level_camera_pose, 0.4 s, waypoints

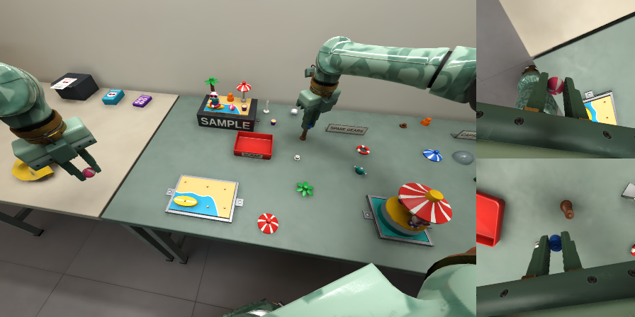R 230 399 481, -1 100 1, 91 0 41, 17. L -356 360 262, 2 100 -1, 72 0 70, 23. Base. Head -20 50. Camera 496, 0 77 64, 100 0 0
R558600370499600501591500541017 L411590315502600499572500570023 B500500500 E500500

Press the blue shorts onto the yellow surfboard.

R533602355499600499587501549000 L394590318501600499563500577001 B500501501
